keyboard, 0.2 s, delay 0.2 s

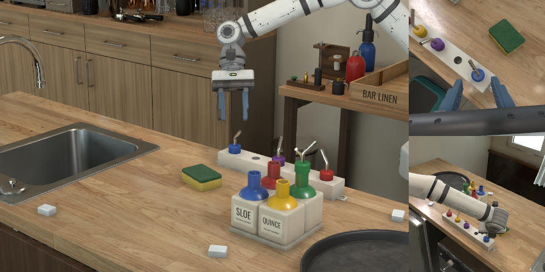R 76 560 1718, 3 86 -52, -100 1 -3, 47. Base. Camera 693, 0 34 94, 100 1 0

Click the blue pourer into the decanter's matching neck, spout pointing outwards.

> a1 f24 s7 k1
